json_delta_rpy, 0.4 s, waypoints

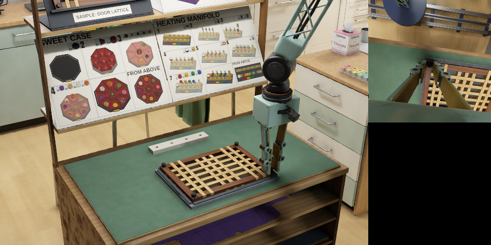R 508 357 63, 0 0 -100, 0 100 0, 25. Base. Camera -620 1306 950, 78 -43 -45, -49 -87 0

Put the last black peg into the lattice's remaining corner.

{"arm": {"position": {"x": -0.5, "y": -0.2, "z": 83.2}}}
